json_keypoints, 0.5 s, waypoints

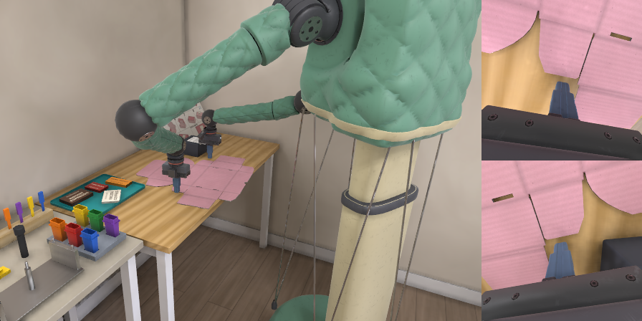R 839 112 23, -1 1 -100, 76 65 0, 0. L 574 422 23, 0 0 -100, -76 -64 1, 0. Base. Camera -789 1015 798, 76 -51 -39, -55 -84 3
{"right": {"points": [839.9, 111.1, 143.3, 831.2, 105.4, 23.3, 846.4, 118.4, 23.3]}, "left": {"points": [574.8, 422.5, 142.7, 566.8, 415.5, 22.8, 582.1, 428.4, 22.7]}, "base": [0.0, 0.0, 0.000]}

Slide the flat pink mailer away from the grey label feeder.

{"right": {"points": [839.0, 111.4, 127.3, 830.9, 105.7, 7.3, 846.1, 118.7, 7.3]}, "left": {"points": [574.7, 422.9, 126.5, 566.9, 416.1, 6.5, 582.3, 429.1, 6.5]}, "base": [0.1, 0.1, 0.000]}
